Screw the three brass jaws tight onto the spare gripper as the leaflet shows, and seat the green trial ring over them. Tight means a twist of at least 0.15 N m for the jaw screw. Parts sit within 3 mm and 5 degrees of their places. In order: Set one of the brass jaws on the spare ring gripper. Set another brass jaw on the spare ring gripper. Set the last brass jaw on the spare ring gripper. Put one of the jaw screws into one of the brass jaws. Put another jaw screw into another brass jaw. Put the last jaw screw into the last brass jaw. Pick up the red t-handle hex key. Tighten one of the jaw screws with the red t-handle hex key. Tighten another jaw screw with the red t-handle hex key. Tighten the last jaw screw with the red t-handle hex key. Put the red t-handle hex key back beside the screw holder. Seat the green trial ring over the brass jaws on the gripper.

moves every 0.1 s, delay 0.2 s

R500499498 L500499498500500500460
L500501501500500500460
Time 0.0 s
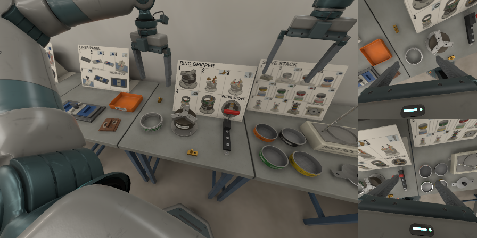C547 R602555357500600500587500451128e616502274 L476567370500600500587500450127e396513344

L499505504501499500460
L498513513501498500460
L497522521501497500460
L495533532500496500482
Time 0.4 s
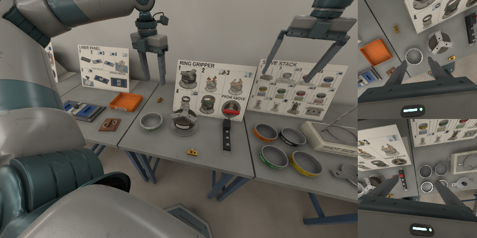C547 R602555357500600500587500451128e616502274 L475570373500600500587500451035e395514345

L494542539500495500500
L493548545500494500500e507519512
L492551548501493500500e510519513
L492552549501493500500e513518514
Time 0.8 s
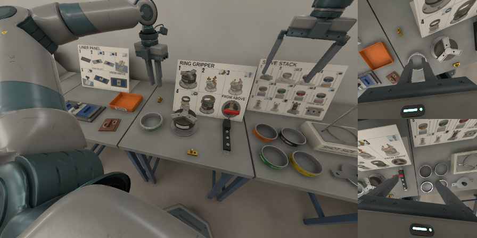C547 R602555357500600500587500451128e616502274 L473583386500600499590500456030e397520348

L492552549501493500500e514521515
L492552548501494500500e517520516
L492553548502494500500e518522516
L492550544502494500500e520520516
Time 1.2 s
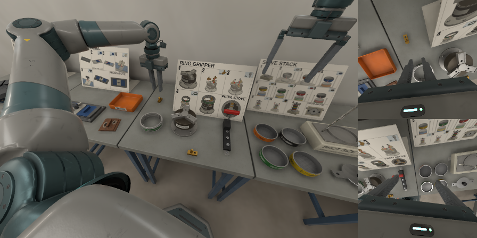C547 R602555357500600500587500451128e616501274 L471599400500600499593500462030e401526352

L494545540502494500500e521519515
L495535531e518515512
L497526521501497500500
L498515511
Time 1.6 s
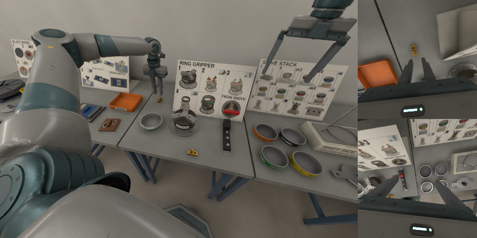C547 R602555357500600500587500451128e616501274 L468615414500600499595500469030e406532357

hold
hold
hold
L501499499
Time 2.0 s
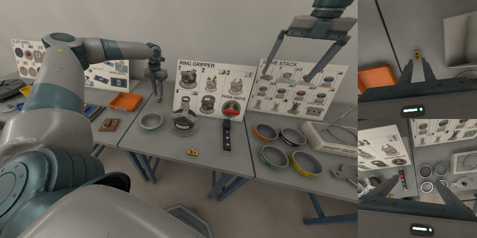C547 R602555357500600500587500451128e616501274 L468618417500600500595500470030e408534358

hold
L501500499
L501506500501499500500
L502512500
L501518500
L501519500
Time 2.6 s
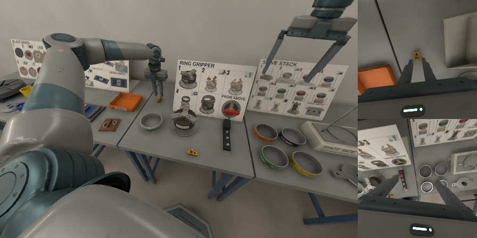C547 R602555357500600500587500451128e616501274 L468620417500600500595500470030e408535358

L500515499
L501510499
hold
hold
